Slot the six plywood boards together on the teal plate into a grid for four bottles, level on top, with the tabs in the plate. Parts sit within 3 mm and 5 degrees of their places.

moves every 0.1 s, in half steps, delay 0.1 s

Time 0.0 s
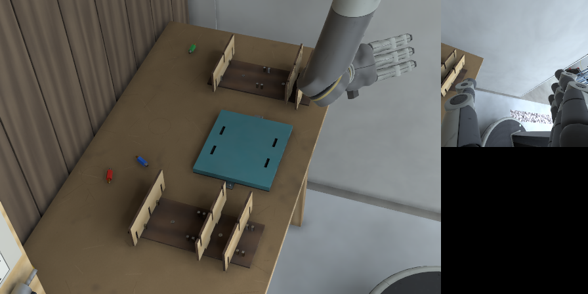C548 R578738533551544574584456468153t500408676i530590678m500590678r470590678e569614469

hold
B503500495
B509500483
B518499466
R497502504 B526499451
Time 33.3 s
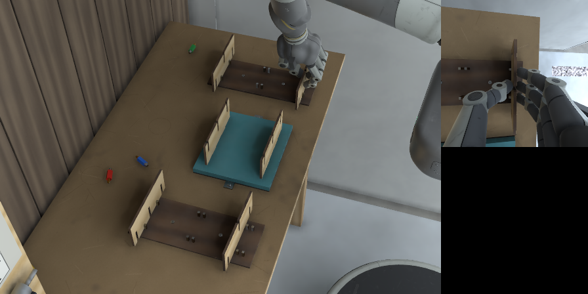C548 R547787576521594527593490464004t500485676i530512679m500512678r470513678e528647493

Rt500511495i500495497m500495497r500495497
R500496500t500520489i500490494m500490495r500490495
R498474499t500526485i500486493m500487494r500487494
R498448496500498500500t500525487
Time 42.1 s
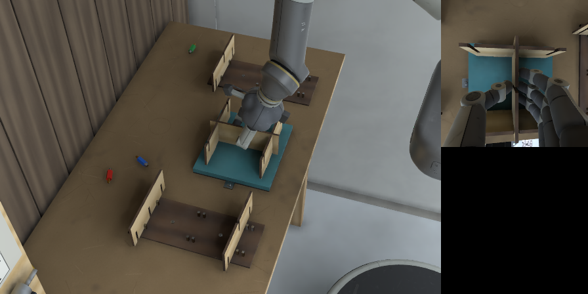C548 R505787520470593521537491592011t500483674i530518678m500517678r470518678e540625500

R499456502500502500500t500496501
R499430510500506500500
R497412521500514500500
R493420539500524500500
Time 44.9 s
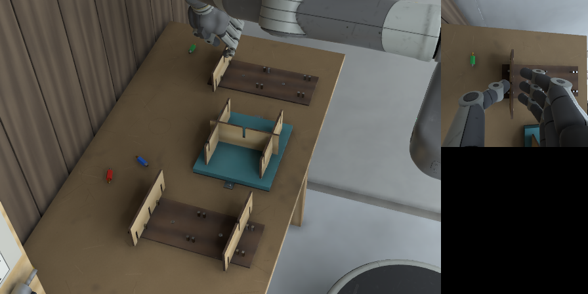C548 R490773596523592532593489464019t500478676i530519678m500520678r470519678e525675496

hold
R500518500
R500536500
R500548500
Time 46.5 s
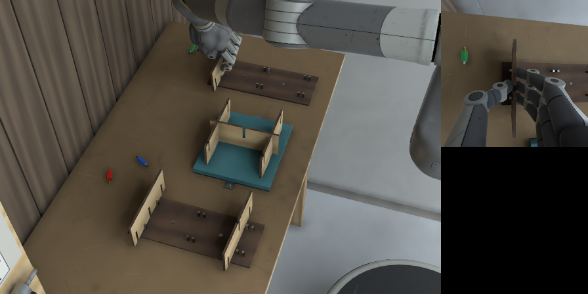C548 R490786596523592532593490464000t500486676i530509678m500509678r470510678e527685499

R502420489500492500500r500487494
R508406478500484500500
R513416464500474500500
R517440453500466500500
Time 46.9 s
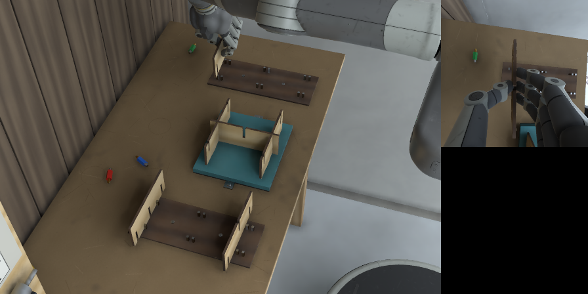C548 R491769593519592534596491473000t500487676i530509678m500509678r470510678e523670491

R519466450501462498500
R521484449500462497500
R521496449500464497500
R519498450498464499500
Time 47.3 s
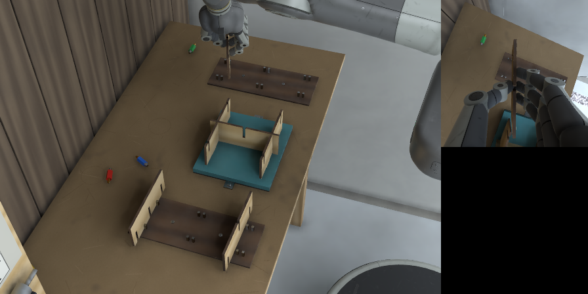C548 R495763583509592538600491497000t500487676i530509678m500509678r470510678e523650478

R519500450498462499500
R518500452500462500500
R518500452500464500500
R519500450498464499500
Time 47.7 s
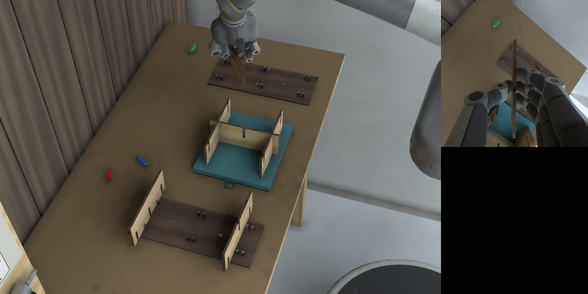C548 R498763572498592540596490526000t500487676i530509678m500509678r470510678e528635475

R521500452498462499500
R519500453499462502500
R519500453499464502500
R518500452498464499500
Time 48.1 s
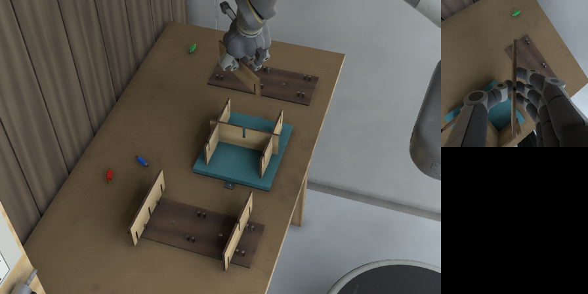C548 R502763561487592538585490552000t500487676i530509678m500509678r470510678e538620483

R518500452498462499500
R518500452499462502500
R519498453499462502500
R519500453497462500500
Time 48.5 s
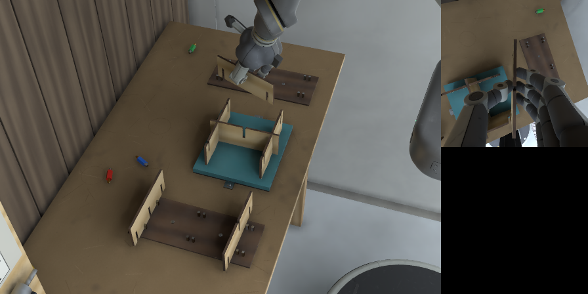C548 R506763550478592533566490574000t500487676i530509678m500509678r470510678e550610495

R517504453498464499500
R515506458500468500500
R512508468499476502500
R509510481497484500500
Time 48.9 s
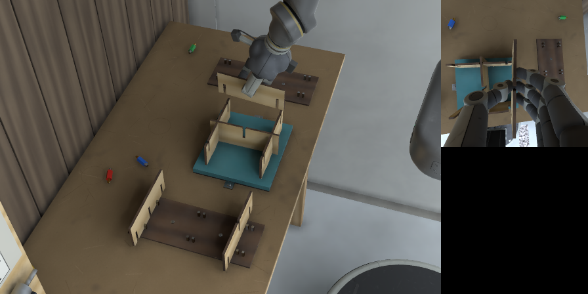C548 R510763539469592525542489590000t500487676i530509678m500509678r470510678e559607505

hold
hold
R501500498499500502500
hold
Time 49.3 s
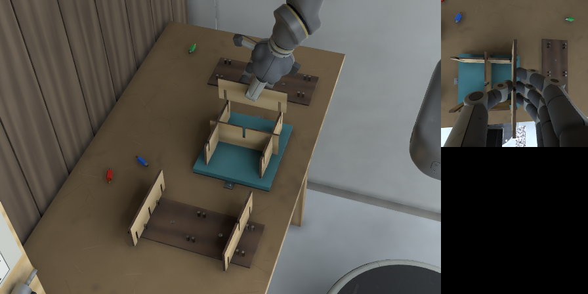C548 R510765538468592523537490592000t500487676i530509678m500509678r470510678e561607508

hold
hold
hold
R500504500497498500500
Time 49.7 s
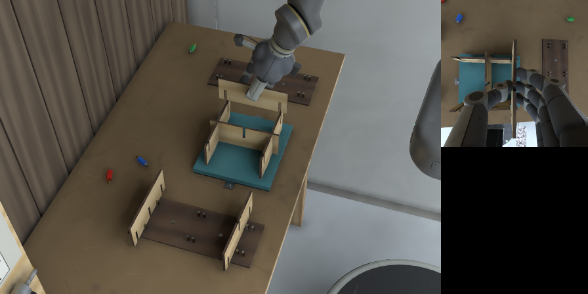C548 R511765537467592522537491592000t500487676i530509678m500509678r470510678e562607509

R502506501493498502500
R502506501
R500506500497500500500
R500512497
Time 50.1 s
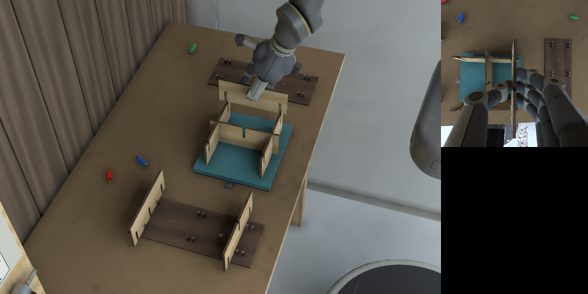C548 R511766538466592519536494593000t500487676i530509678m500509678r470510678e564608513

R500520500
R502524501
R500526500
R501524498
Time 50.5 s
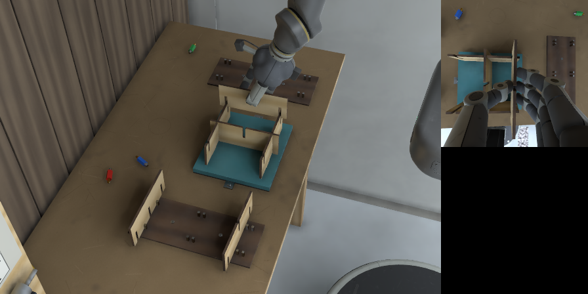C548 R511770538467592519536494593000t500487676i530510678m500509678r470510677e563611515

R500522497
R500520500
R500516500
R498516499
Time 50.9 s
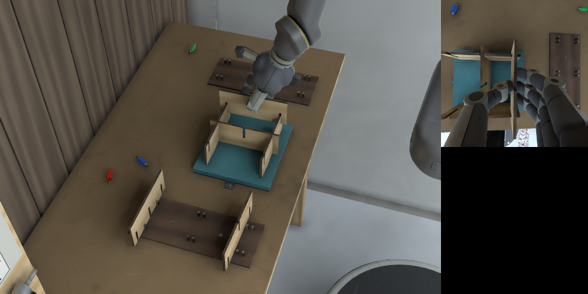C548 R511774538467592519536494593000t500487675i530510678m500509678r470510677e561616518

R500516500
R500520500
R500522500
R500524500e485520502
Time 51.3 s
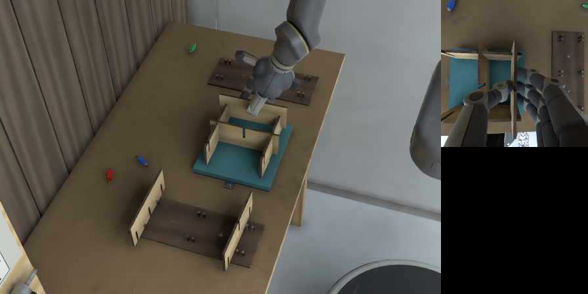C548 R511778537467592519536494593000t500487675i530510678m500510678r470510677e560619520

R500524500e485520502
R500522500e489520506
R500518500e493518508
R500516500e495514506
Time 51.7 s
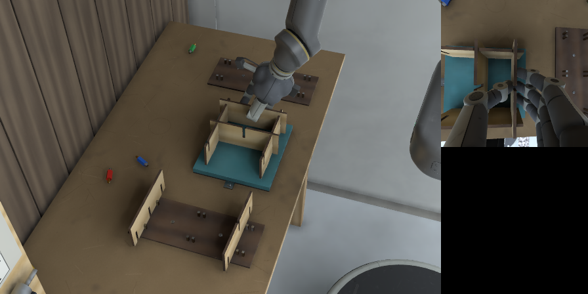C548 R511783537466592519536494593000t500487675i530510678m500509678r470510677e557623521

R500512500e496512505
R502508501e497508503
Re496508502
R500510500
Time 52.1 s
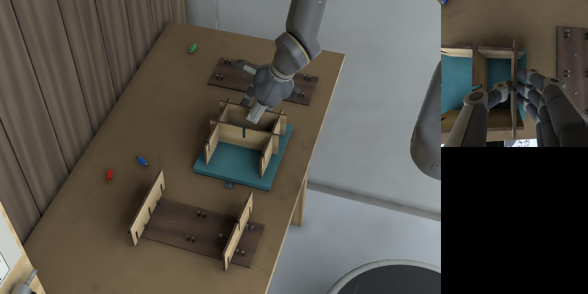C548 R511785537466592519536494593000t500487675i530510678m500509678r470510677e557625522

hold
hold
R500504500t500513494i500492497m500493497r500494497
R502500501t500501500i500499500m500499500r500499500
Rt500498500i500501500m500501500r500501500
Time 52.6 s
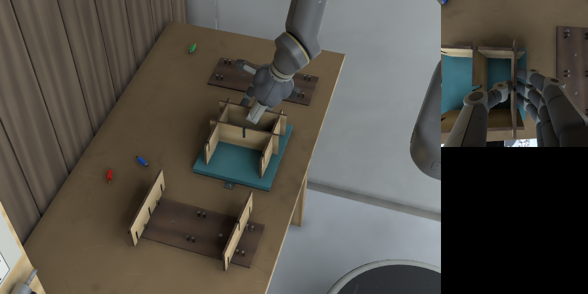C548 R511784537466592519536494593000t500487675i530510678m500510678r470510677e556624522

R500500500t500498500i500503500m500503500r500503500
Rt500497500i500504500m500504500r500504500
R499500502t500492500i500510500m500510500r500508500
Rt500490500r500508500
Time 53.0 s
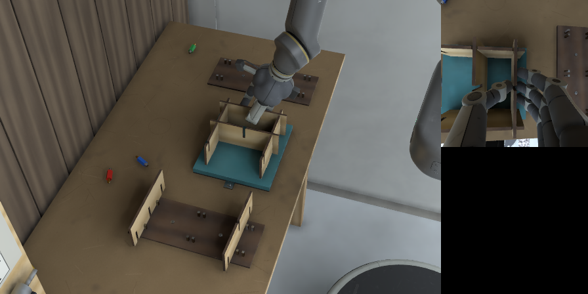C548 R511785537467592519536494593006t500484676i530513678m500513678r470513678e556624522

R500484500t500493500r500507500
R500460500t500497500
R499432492500496500500
R499412480501490498500
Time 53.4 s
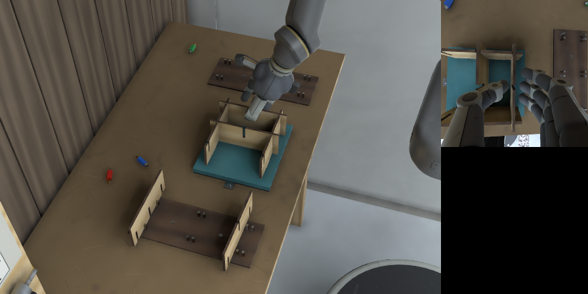C548 R511780537467592519536494593022t500476676i530521679m500521678r470521678e558621520

R496422462501480498500
R493454441500470497500t500501500i500498500m500499500
R491482431500464497500t500502499i500498499
R488494429500462497500t500506498i500496499m500496499r500498500
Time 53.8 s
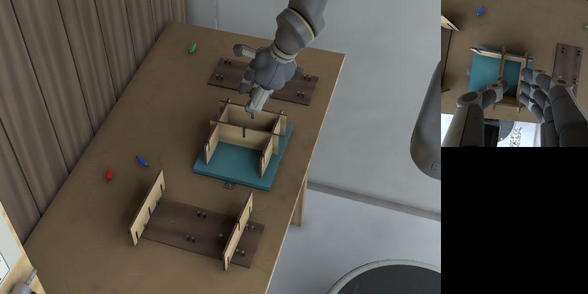C548 R510765527465593514519493598021t500476676i530521679m500521678r470521678e564607511

R489498427500460497500t500502499i500498499m500498499r500499500
R491500428501462498500t500505499i500497499m500497499r500498500
R491502428500462500500t500499501i500501500m500501500
R491502428500462497500
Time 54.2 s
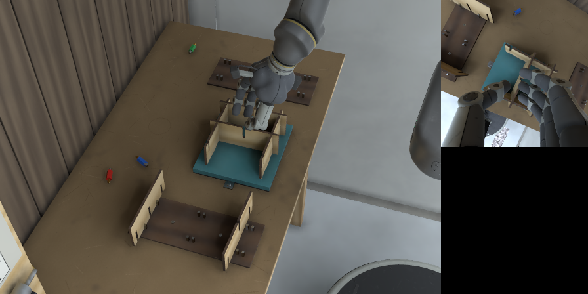C548 R507764511464593504490492599015t500480675i530518677m500518677r470520678e563606508

R491500428500462497500
R489500427501462498500
R489500427501462498500
R491500428501462498500
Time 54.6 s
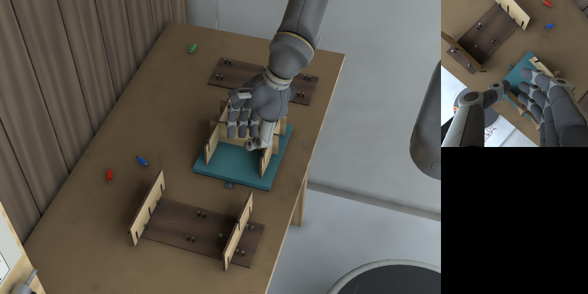C548 R505764495465594494461491592017t500479676i530519678m500519678r470519678e560606505

R491500428501462498500
R491500428501462498500
R489500427500464500500
R488500429500464500500
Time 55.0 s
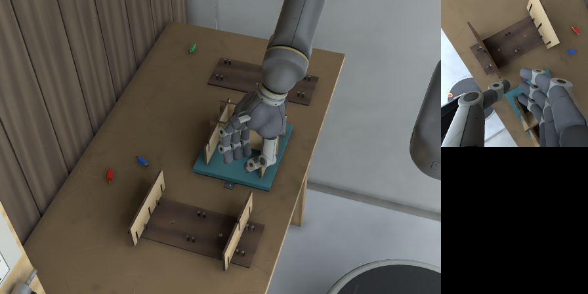C548 R503764479469594486436490577017t500479676i530519678m500519678r470519678e557606500

R489504430501462498500
R491510428501462498500
R491520428501464498500
R490528433502466501500
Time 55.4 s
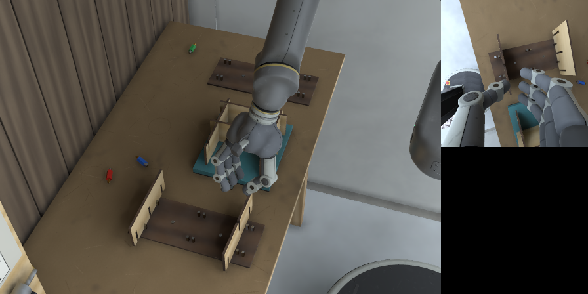C548 R501766463475595479417490555017t500479676i530519678m500519678r470519678e552608496

R491532447502472501500
R493530465500480500500
R500520482500490500500
R501508496
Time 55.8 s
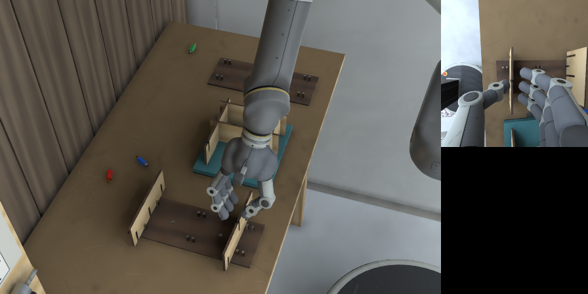C548 R499773452479595476408490539017t500479676i530519678m500519678r470519678e544615491

R501500498500500500500
hold
hold
R502512501
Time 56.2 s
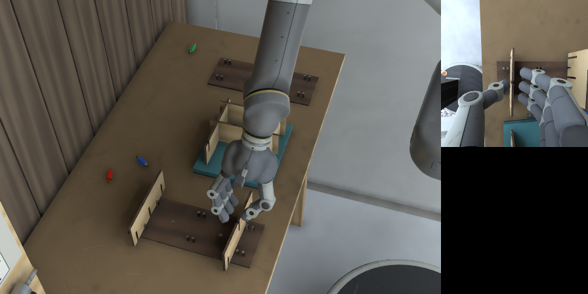C548 R499773452479595476408490538017t500479676i530519678m500519678r470519678e543616490

R502528501
R502542501
R500548500
R500544500t500504500i500496500m500496500r500496500
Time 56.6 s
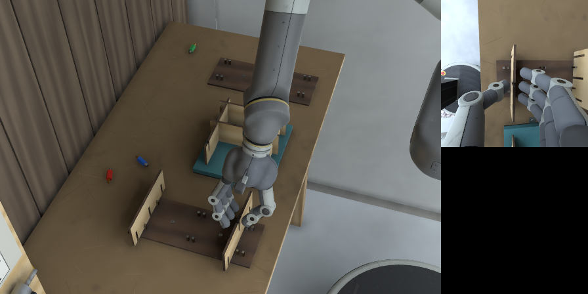C548 R500779452479595476408490538017t500479676i530519678m500519678r470519678e540620490

R502534501
R500522500t500504500r500496500
Rt500504500i500496500m500496500r500496500
Rt500504500i500496500m500496500r500496500
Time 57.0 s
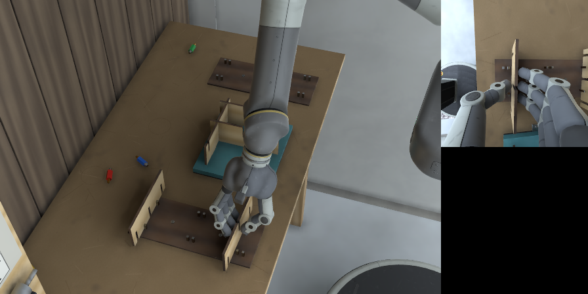C548 R500787452479595476408490538011t500482676i530516678m500516678r470516678e535627490

Rt500504500i500496500r500496500
Rt500504500i500496500m500496500r500496500
Rt500501500i500496500m500496500r500496500
Rt500499500i500501500m500496500r500501500
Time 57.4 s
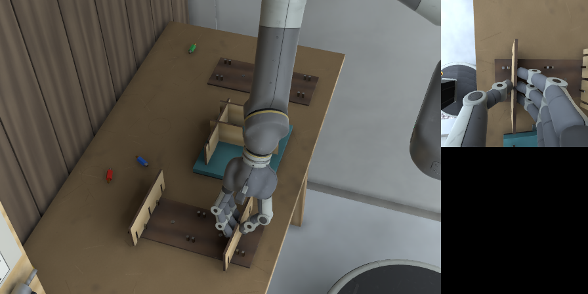C548 R500787452479595476408490538003t500486676i530512678m500512678r470512678e535627490

R500484500t500506498i500498499m500498499r500498499
R500460503t500516493i500493497m500494497r500493497
R500432506500504500500t500525487i500488495m500490495r500487495
R501408511500510500500t500525486i500487494m500488494r500487494
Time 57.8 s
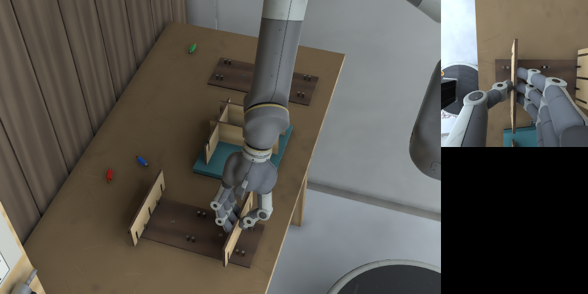C548 R500781453479595476408490539001t500487676i530511678m500511678r470511678e538623490

R500406521500520500500t500524487i500486494m500487494r500487494
R501418533498528499500
R500444540498534499500m500488495
R499470541500538500500
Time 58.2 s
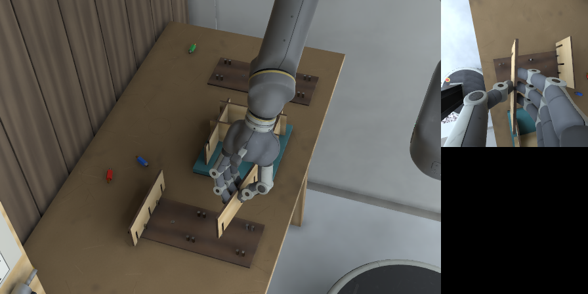C548 R500763457476595479415489551000t500488675i530511677m500510677r470510677e551607490

R499488541500538500500
R500496543500538500500
R500500545500538500500
R499500544500538500500
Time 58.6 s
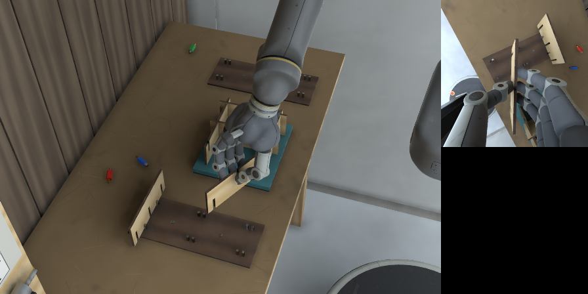C548 R500759468470595488436490576000t500488675i530511677m500510677r470510677e555602487

R499500541500538500500
R499500541500538500500
R500500543503538500500
R499500544503538500500
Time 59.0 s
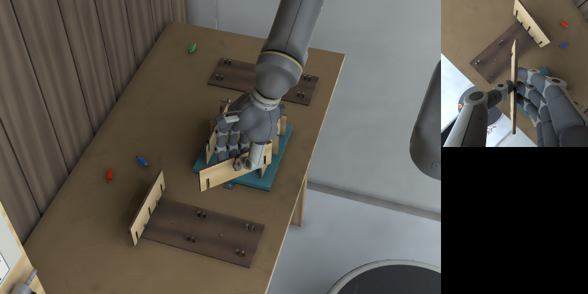C548 R499759476468595495457490590000t500488675i530511677m500510677r470510677e555601485

R499498541500536500500
R499498544500536500500
R499500544502538501500
R499500541502538501500
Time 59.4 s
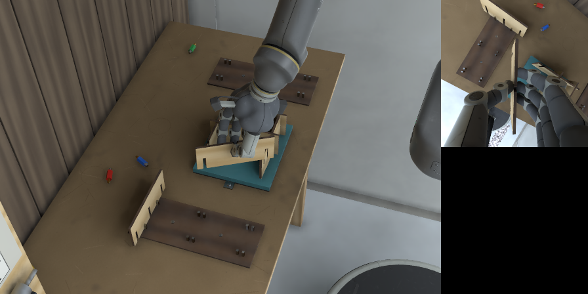C548 R499759487468595505488490599000t500488675i530511677m500510677r470510677e554601480

R499502541501538498500
R499504541501538498500
R499510541500536500500
R498516538500534500500
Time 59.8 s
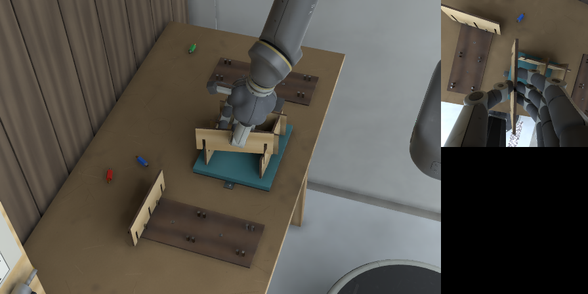C548 R499760495471595514514490599000t500488675i530511677m500510677r470510677e552602475

R499520531501528498500
R499518520503518500500
R501512511502510501500
hold
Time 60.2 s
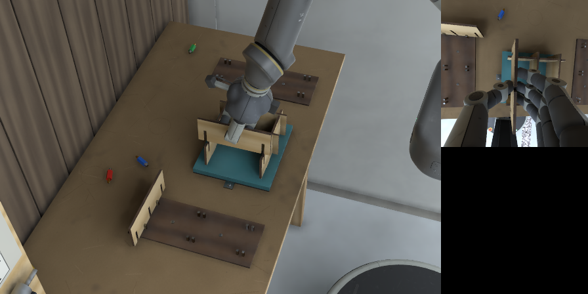C548 R498764503475595520534490593000t500488675i530511677m500510677r470510677e547606471

R500500503500502500500
R500500500
hold
hold
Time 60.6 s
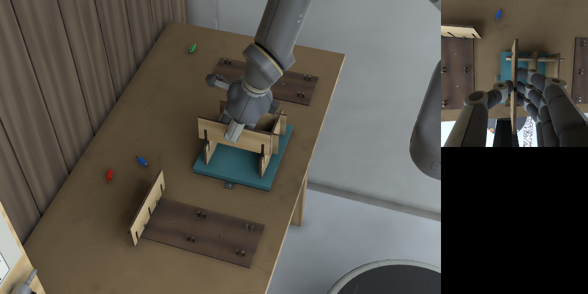C548 R498764503475595520536490593000t500488675i530511677m500510677r470510677e546606471

hold
R501504498501498498500
R501508498
R498516499
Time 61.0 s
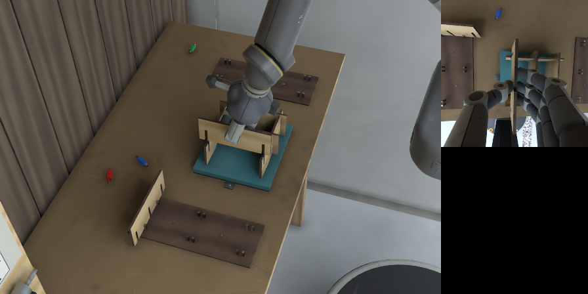C548 R499765503475595520535489593000t500488675i530511677m500510677r470510677e546607471

R500520500
R502524501
R500526500
R501526498
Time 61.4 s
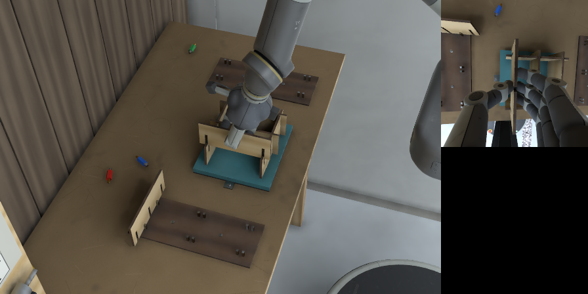C548 R499769503475595521535489593000t500488675i530511677m500510677r470510677e543610473

R501524498e486520504
R500520500
R500518500
R500518500
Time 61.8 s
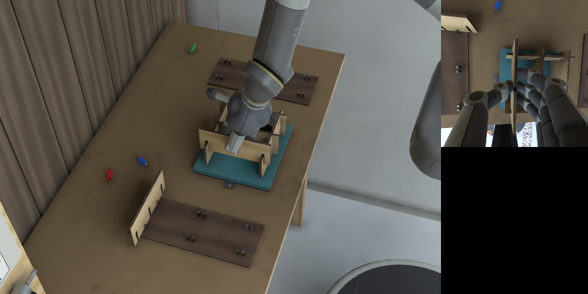C548 R499774503475595521535489593000t500488675i530511677m500510677r470510677e540613474

R500518500
R500520500
R501526498
R501528498
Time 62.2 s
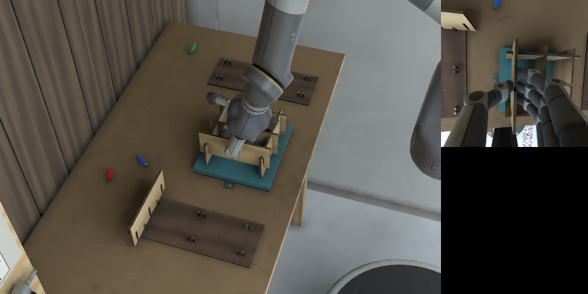C548 R498777503475595521535489593000t500488675i530511677m500510677r470510677e539616475

R501526498
R503522500
R503520500
R501518498
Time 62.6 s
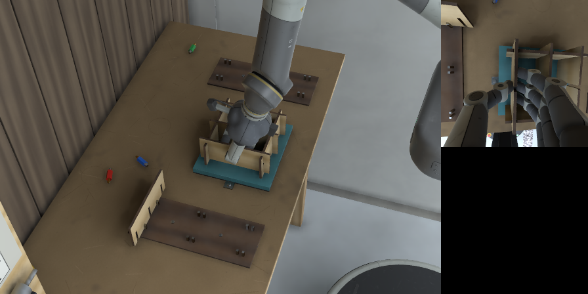C548 R498782503475595521535489593000t500488675i530511677m500510677r470510677e536620477

R501516498
R501512498
R501508498
R501510498t500522489i500485494m500487495
hold
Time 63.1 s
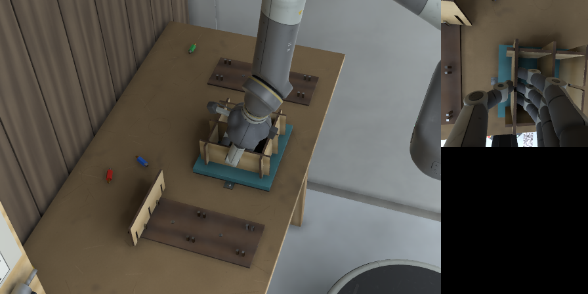C548 R498784503475595521535489593000t500488675i530511677m500510677r470510677e535622478

hold
R501504498t500512495i500492497m500493497r500494498
R501500498t500501500i500499500m500499500r500499500
R501500498t500499500i500501500m500501500r500501500
R501500498t500497500i500503500m500503500r500503500
Rt500497499i500504499m500504499r500504499
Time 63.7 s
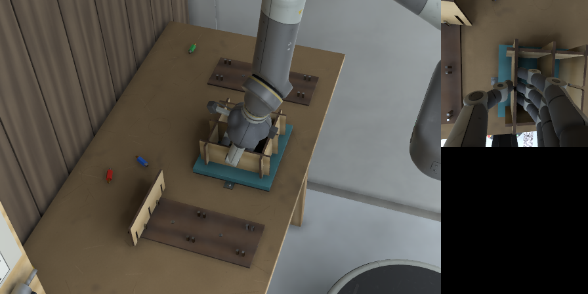C548 R498784503475595521535489593002t500486675i530512678m500511678r470512678e535622478

Rt500492500i500508500m500509500r500508500
R500498500t500491500r500508500
R502486501t500493501r500506501
R502468501i500503500
